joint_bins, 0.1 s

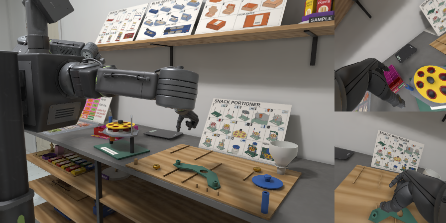R joints 103 98 -112 131 52 -49 83, 440 -350 185, 19 36 -91, 89 -46 0, 28, tips 13 11 105, 13 67 106, 6 37 62, -8 34 56, -18 33 50. L joints 128 45 -113 118 80 -71 75, 503 140 333, 0 0 -100, -100 -1 0, 54, tips 13 6 104, 12 -85 105, 5 -36 62, -8 -34 55, -18 -32 50. Torso joints 752. Base. Camera -448 -795 420, 85 50 -16, 51 -86 1

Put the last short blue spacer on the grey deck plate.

134 140 123 121 139 133 107 89 128 128 128 128 128 128 128 128 128 128 128 128 128 128 128 128 128 128 128 128 128 128 172 128 128 128 128 128 128 128 128 128 128 128 128 128 128 128 128 128 128 128
